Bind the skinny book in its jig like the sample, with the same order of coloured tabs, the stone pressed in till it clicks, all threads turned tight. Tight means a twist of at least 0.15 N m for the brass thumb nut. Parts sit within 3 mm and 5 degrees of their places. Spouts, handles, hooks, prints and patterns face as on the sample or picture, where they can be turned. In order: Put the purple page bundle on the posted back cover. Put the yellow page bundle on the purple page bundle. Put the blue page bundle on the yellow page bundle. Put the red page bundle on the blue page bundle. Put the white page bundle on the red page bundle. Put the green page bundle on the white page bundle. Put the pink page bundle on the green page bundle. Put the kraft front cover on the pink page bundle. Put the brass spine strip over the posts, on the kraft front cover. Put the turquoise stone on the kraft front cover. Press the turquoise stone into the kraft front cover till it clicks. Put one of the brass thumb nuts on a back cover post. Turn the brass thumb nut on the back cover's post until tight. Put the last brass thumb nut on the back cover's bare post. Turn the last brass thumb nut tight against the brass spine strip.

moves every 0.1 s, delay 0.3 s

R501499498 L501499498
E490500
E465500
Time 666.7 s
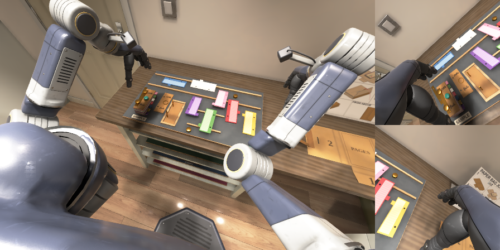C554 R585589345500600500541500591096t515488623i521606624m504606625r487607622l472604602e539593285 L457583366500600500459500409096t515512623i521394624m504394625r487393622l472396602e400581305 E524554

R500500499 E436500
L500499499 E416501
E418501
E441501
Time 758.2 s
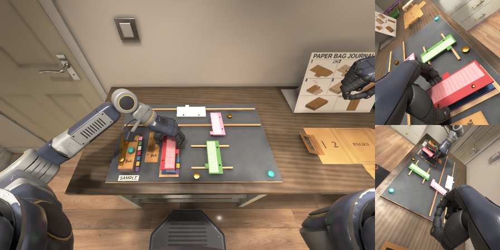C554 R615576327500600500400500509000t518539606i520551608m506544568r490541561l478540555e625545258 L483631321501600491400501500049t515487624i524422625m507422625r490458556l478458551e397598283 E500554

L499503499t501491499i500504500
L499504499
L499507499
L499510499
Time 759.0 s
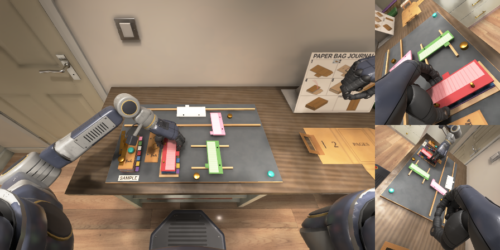C554 R615576327500600500400500509000t518539606i520551608m506544568r490541561l478540555e625545258 L483636321500600493400500500049t515486624i524422625m507422625r490458556l478458551e398600281 E500554

hold
hold
R491502499 Lt500496500i500502500m500502500
R483505500 L499498500t500499500i500500501m500501500
R471510501t500502499e502505499 Lt500502500i500498500m500499500
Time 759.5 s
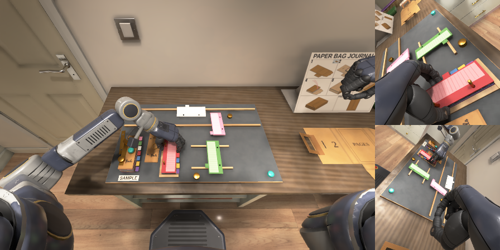C554 R615576327500600500400500509000t518539606i520551608m506544568r490541561l478540555e625545258 L483638321500600493400500500049t515486624i524422625m507422625r490458556l478458551e398601280 E500554

R460514503e501506498 L499496499t500503500i500497500m500497500
R452518503e501509500 L499490498t500504500i500496500m500496500e498495504
R448519503e501511504 L500482500500499500500t500506500i500493500m500493500r500501502l500501501e497490507
R447519504e500510508 L503472506501494500500t500504500r500501504l500501504e498486511
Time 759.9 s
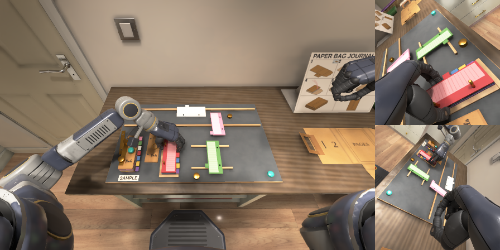C554 R606580328500600500400500509000t518539606i520551608m506544568r490541561l478540555e626548256 L483638321500600493400500500052t515488624i524421626m507421626r490458556l478458551e398601280 E500554

R448520504e498509511 L506467515503486500500t500502500l500501503e500486514
R452518503e498507513 L512477528505474501500r500501506l501501505e504490515
R457516503e497507515 L518492540507463501500e511495516
R468512502e497506513 L521499546508459499500r500501505l501501504
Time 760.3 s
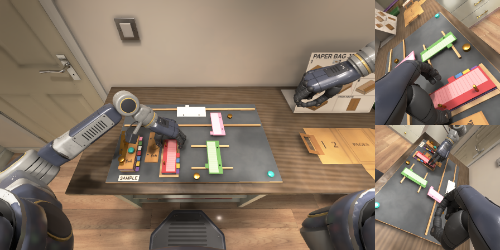C554 R587588330500600500400500509000t518539606i520551608m506544568r490541561l478540555e626551258 L484630322500600493400500496064t515493624i524414626m507415626r490459558l478459553e397598283 E500554

R479507501e498502508 L522500547509458498500r500500502l500500502
R490503499e499503504 L522500546509457497500r500500502
Re499501503 L522500546509457496500l500500501
R500499499 L521500547509457495500
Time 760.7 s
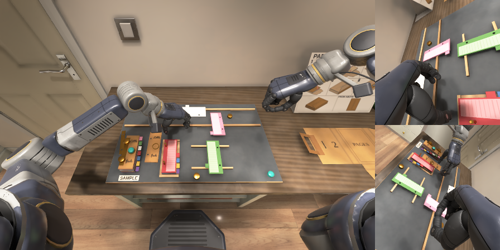C554 R569595332500600500400500509000t518539606i520551608m506544568r490541561l478540555e625554263 L491625338500600502413501450065t515494624i524413626m507414626r490460564l479461558e402595290 E500554

L520503546510459494500
Ri500499499 L517514538508466494500
L512525527506474495500
L505527514504485498500
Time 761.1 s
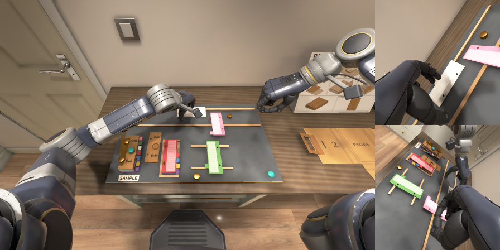C554 R566596332500600500400500509000t518539606i520551608m506544568r490541561l478540555e625554264 L500624360500599514460513409065t515494624i524413626m507414626r490460566l479461559e418597300 E500554

R498499498 L500522504502494500500
L498513500
hold
hold
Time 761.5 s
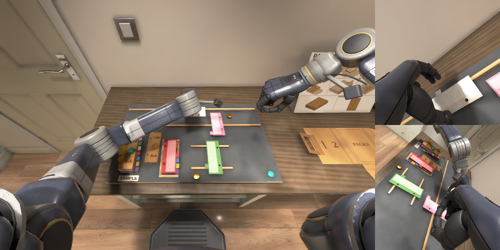C554 R566596332500600500400500509000t518539606i520551607m506544568r490541561l478540555e624554264 L506632372500597523499523403065t515494624i524413626m507414626r490460566l479461560e433601303 E500554

Ri500498499
hold
hold
L499504498e499499501
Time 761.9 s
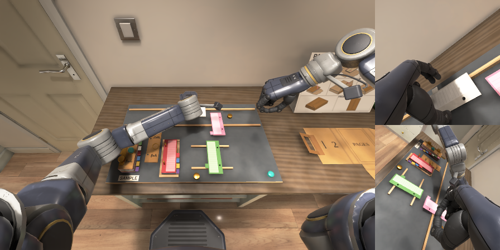C554 R566596332500600500400500509000t518539606i520551607m506544568r490541561l478540555e624554264 L506636373499597523500523403065t515494624i524413626m507414626r490460566l479461560e434602302 E500554

L499509497
L499510499
L499509501
L499506505
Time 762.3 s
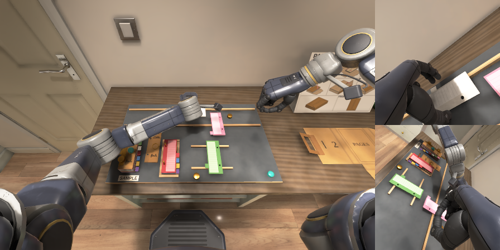C554 R566596332500600500400500509000t518539606i519551607m506543568r490541561l478540555e624554264 L506637372499597523500523403065t515494624i524413626m507414626r490460566l479461560e434602303 E500554

L498503508
L498503510t501497501
L498503512t501494501
L498503513t501491501
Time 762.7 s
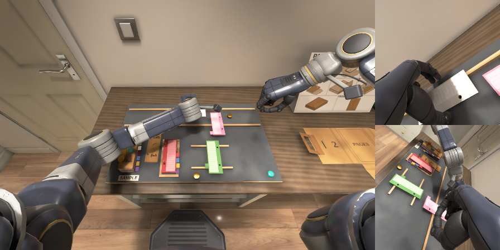C554 R566595332500600500400500509000t518539606i519551607m506543568r490541561l478540555e624554264 L506639375500597523500523403070t514498624i524413626m507414626r490460566l479461560e435603303 E500554

L498504512t501488501
L498504507500500500500t501487501
L498504502498500500500t502485501
L498503500494499500500t502486500
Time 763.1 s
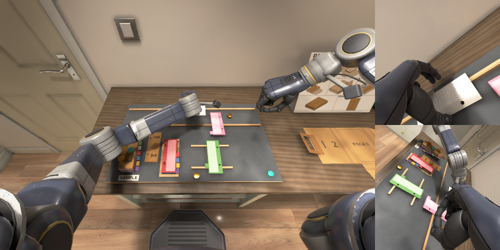C554 R566596332500600500400500509000t518539606i519551607m506543568r490541561l478540555e624554265 L506639379500598522500522402072t514501624i524413626m507414626r490460566l479461560e436601304 E500554

L498503500489499500500t501488500e505490507
L499501499487500500500t501492499
L499499497488500500500t500496500
Lt500501500
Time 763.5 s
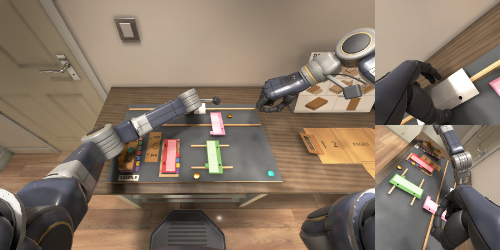C554 R566596332500600500400500509000t518539606i519551607m506543568r490541561l478540555e624554264 L506641379500599511500511401060t516488625i524413626m507414626r490460566l479461560e438598306 E500554

L499498498498500499500t499507501
Lt499508500
hold
L499499499501500500500
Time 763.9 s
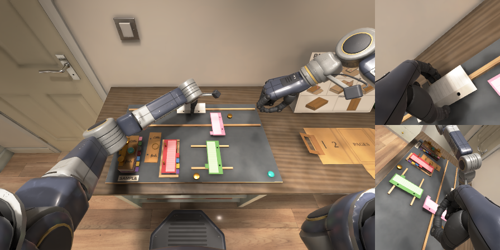C554 R566595331500600500400500509000t518539606i519551607m506543568r490541561l478540555e624554264 L506641378500600500500500400058t516487625i524413626m507414626r490460566l479461560e440596307 E500554

L499499499503500500500
L499499499505500500500
L499499498506499500500
L499499498506499500500
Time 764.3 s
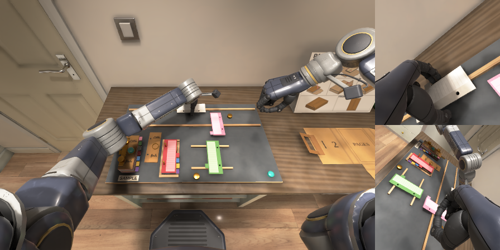C554 R566595332500600500400500509000t518539606i519551607m506543568r490541561l478540555e624554264 L506640378500600500500500400064t515493624i524413626m507414626r490460566l479461560e440596307 E500554

L499500498504500500500
L499500499
hold
hold
